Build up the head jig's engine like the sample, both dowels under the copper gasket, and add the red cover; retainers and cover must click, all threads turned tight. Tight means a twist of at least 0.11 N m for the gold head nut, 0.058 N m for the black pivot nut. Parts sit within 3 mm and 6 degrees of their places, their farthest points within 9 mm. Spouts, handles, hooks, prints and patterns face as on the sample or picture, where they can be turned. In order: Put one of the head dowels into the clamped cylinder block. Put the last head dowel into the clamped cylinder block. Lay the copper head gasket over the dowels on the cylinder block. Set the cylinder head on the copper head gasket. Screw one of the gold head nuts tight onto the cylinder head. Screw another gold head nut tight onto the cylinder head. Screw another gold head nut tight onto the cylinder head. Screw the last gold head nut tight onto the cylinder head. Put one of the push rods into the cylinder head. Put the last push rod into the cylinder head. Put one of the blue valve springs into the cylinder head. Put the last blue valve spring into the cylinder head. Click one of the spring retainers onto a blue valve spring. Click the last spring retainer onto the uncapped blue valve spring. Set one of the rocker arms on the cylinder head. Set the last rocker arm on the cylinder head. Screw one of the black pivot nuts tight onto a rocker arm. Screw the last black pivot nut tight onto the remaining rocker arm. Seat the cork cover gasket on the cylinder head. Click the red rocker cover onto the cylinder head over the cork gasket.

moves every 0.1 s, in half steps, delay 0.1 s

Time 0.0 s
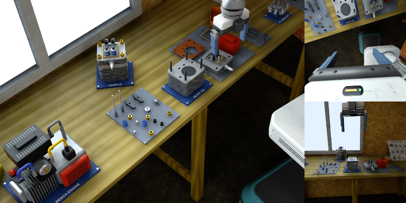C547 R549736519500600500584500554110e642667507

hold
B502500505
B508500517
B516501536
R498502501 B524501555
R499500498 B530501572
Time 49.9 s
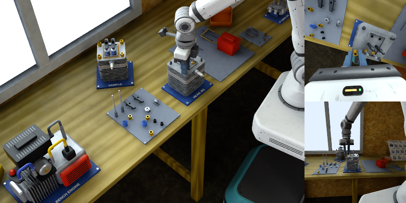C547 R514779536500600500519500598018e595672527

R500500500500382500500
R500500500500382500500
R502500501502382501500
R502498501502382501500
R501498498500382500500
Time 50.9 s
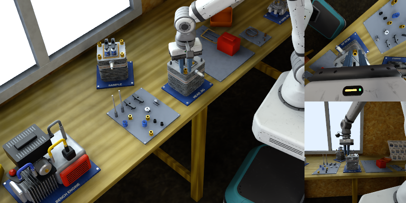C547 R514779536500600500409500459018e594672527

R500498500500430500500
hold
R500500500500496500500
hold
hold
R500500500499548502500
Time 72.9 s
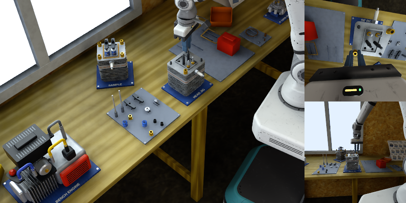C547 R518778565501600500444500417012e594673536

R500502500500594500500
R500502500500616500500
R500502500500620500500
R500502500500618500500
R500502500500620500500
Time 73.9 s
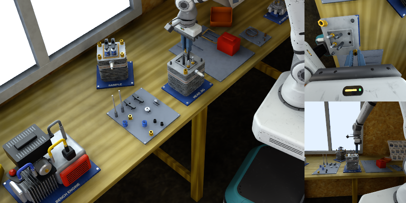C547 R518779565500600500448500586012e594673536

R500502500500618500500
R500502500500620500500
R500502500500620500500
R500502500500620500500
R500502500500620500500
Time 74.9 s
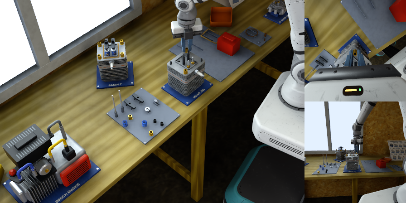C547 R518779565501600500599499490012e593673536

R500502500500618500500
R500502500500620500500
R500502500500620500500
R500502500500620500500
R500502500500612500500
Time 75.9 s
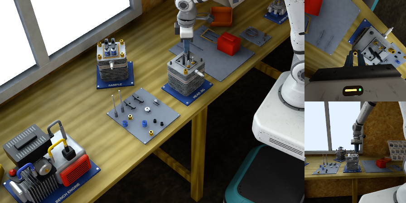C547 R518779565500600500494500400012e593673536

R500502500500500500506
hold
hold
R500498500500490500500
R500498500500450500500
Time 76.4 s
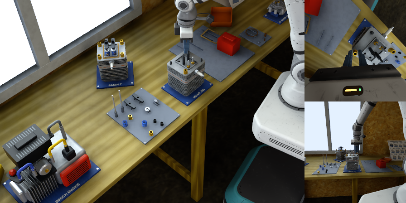C547 R518779565500600500496500400018e593673536

R500500500500408500500
R501500498500388500500
R501500498500382500500
R500498500500382500500
R500498500500382500500
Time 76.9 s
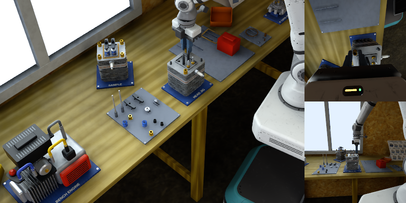C547 R518779565501600500581500441018e593673536

R500500500500382500500
R502500501500382500500
R502500501500382500500
R500500500500382500500
R500500500500382500500
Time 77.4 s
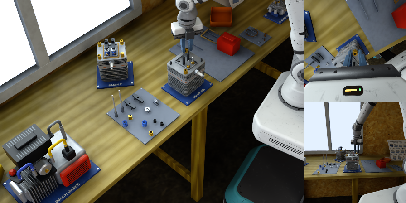C547 R518779565500600500590500544018e594673536

R500500500500382500500
R500498500500384500500
R500498500500384500500
R500500500500382500500
R500500500500382500500
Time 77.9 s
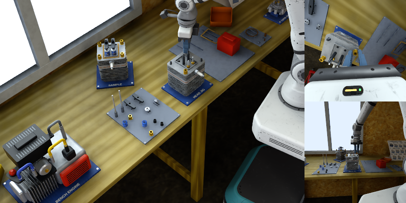C547 R518779565500600500502500600018e594673536

R500500500500382500500
R500500500500382500500
R500500500502382501500
R500498500502382501500
R500498500500382500500
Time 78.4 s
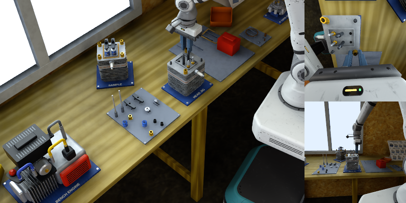C547 R518779565500600500412500548018e594673536

R500500500500382500500
R500500500500382500500
R502500501500390500489
R500500500500432500500
R500500500500476500500
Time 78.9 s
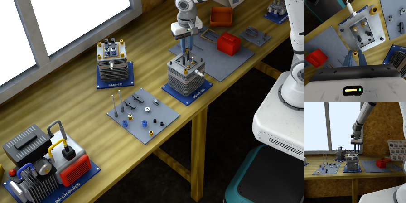C547 R518779565500600499410500457018e593673536

hold
hold
R500500500500500500500
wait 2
R500500500500548500500
R500500500500596500500
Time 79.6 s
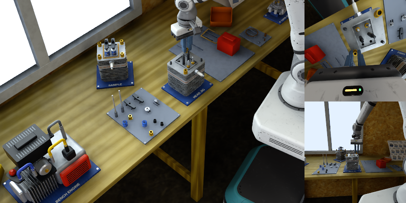C547 R518779565500600500409500459012e593673536

R500500500500616500500
R500500500500618500500
R500500500500618500500
R500500500500618500500
R500500500500618500500
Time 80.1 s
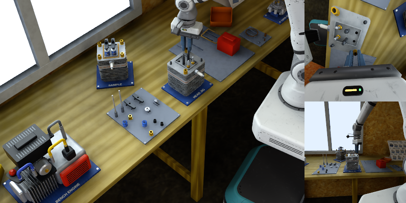C547 R518779565500600500420500560012e594673536

R500500500500618500500
R500500500500618500500
R500500500500618500500
R500500500500618500500
R500500500500618500500
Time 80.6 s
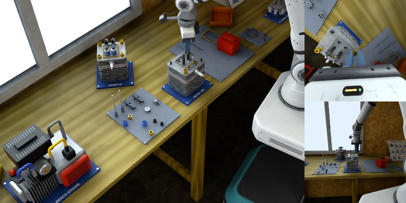C547 R518779565500600500517500599012e594673536

R500500500500618500500
R500500500500618500500
R500500500500618500500
R500500500500618500500
R500500500500616500500
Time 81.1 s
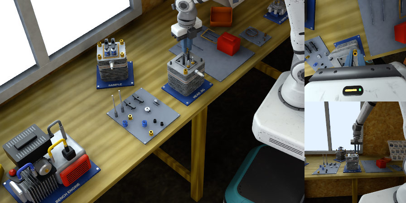C547 R518779565500600500595500531012e593673536

R500500500500616500500
R500500500500618500500
R500500500500618500500
R500500500499618502500
R500500500499618502500
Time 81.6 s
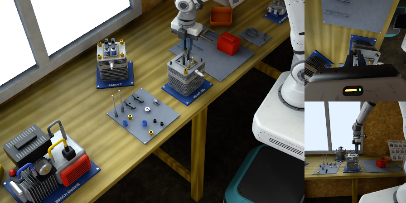C547 R518779565501600500572500430012e593673536

R500500500500618500500
R500500500500610500510
R500500500500570500506
R500500500500526500500
hold
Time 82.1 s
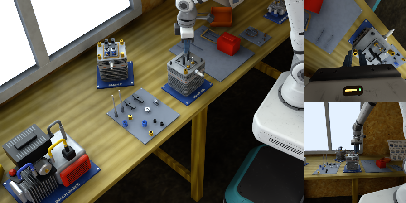C547 R518779565500600500494500400022e593673536

R500498500500492500500
R500498500500450500500
R500500500500408500500
R500500500500386500500
R501500498500382500500
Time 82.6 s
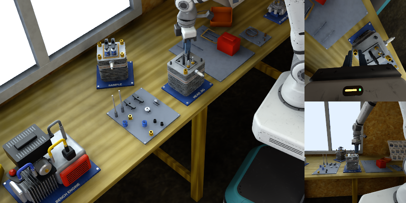C547 R518779565500600500538500408018e593673536

R501500498500382500500
R500500500500382500500
R500500500500382500500
R502500501500384500500
R502498501500382500500
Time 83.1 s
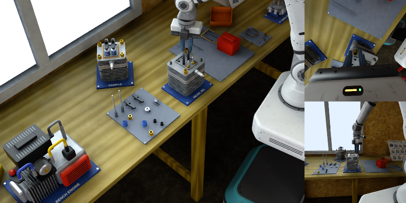C547 R518779565500600500600500491018e594673536

R500498500500382500500
R500500500500382500500
R500500500500382500500
R500500500500382500500
R500500500500382500500
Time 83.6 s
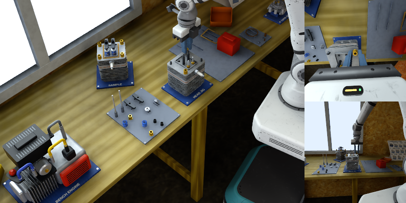C547 R518779565500600500553500584018e594673536

R500500500500382500500
R500500500502384501500
R500500500502384501500
R500500500500382500500
R500498500500382500500
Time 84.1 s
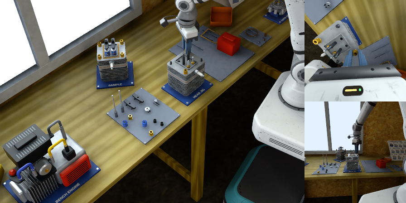C547 R518779565500600500450500587018e593673536

R500500500500382500500
R500500500500382500500
R500500500500382500500
R500500500500382500500
R502498501502390501489
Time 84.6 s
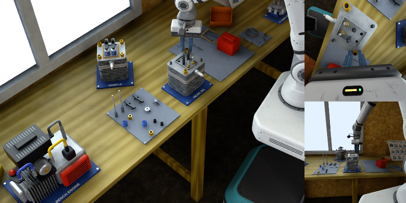C547 R518779565500600499400500496018e593673536

R500498500500430500500
hold
R500500500
hold
hold
R500500500500548500500
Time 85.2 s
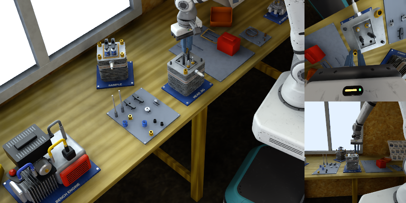C547 R518779565501600500410500455012e593673536

R500500500500596500500
R500500500502616501500
R500500500500618500500
R500500500500618500500
R500500500500618500500
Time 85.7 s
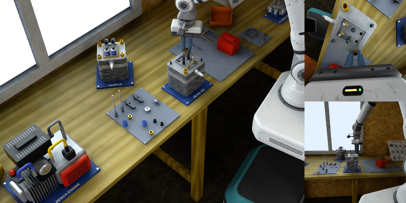C547 R518779565500600500409500542012e593673536

R500500500500618500500
R500500500500618500500
R500500500500618500500
R500500500500618500500
R500500500500618500500
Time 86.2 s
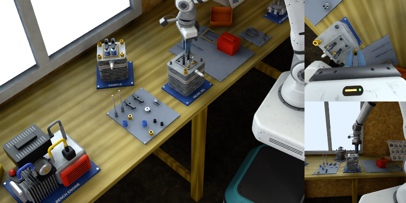C547 R518779565500600500495500600012e593673536

R500500500500618500500
R500500500500618500500
R500500500500616500500
R500500500500616500500
R500500500499618502500
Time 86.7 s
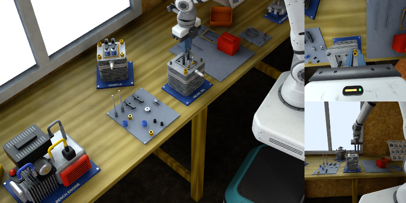C547 R518779565501600500586499551012e593673536

R500500500499618502500
R500500500500618500500
R500500500500618500500
R500500500500618500500
R500500500500618500500
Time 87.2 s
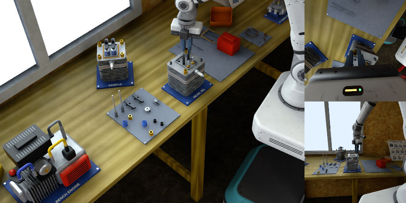C547 R518779565500600500585500447012e593673536

R500500500500618500500
R500500500500618500500
R500500500500610500510
R500500500500570500506
R500500500500526500500
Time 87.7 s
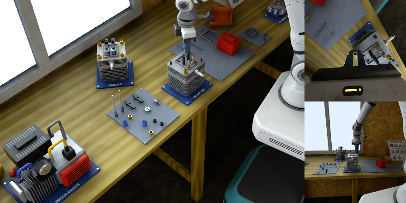C547 R518779565500600500499500400012e593673536

hold
R500500500500492500500
R500500500500452500500
R500500500500410500500
R500500500500392500500
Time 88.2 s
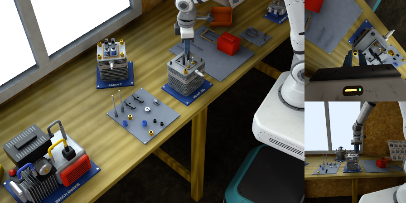C547 R518779565500600500517500401018e593673536

R501498498500388500500
R501498498500386500500
R500500500500386500500
R500500500500388500500
R500500500500388500500
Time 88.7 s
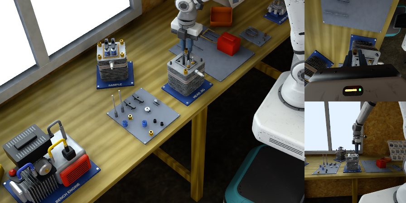C547 R518779565500600500594500465018e593673536

R500500500500388500500
R500500500500386500500
R500500500500386500500
R502500501500388500500
R502500501500388500500
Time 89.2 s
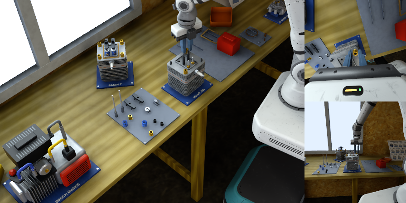C547 R518779565500600500577500564018e593673536

R500498500500386500500
R500498500500386500500
R500500500500388500500
R500500500500388500500
R500500500500386500500
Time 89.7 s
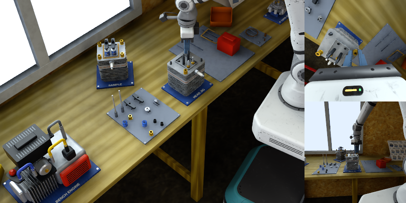C547 R518779565500600499484501599018e593673536

R500500500502386501500
R500500500502396501489
R500500500500434500500
hold
R500500500500496500500
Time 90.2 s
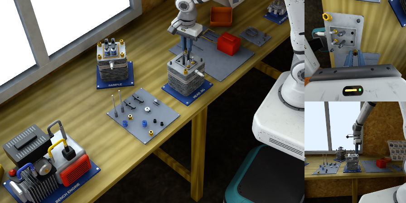C547 R518779565500600500417500555013e593673536

hold
hold
R500500500500544500500
R500500500500588500500
R500500500500604500500
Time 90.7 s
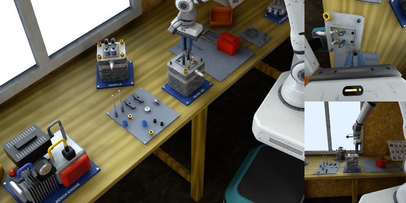C547 R518779565500600500430500572012e593673536

R500500500500604500500
R500500500500606500500
R500500500500606500500
R500500500500604500500
R500500500500604500500
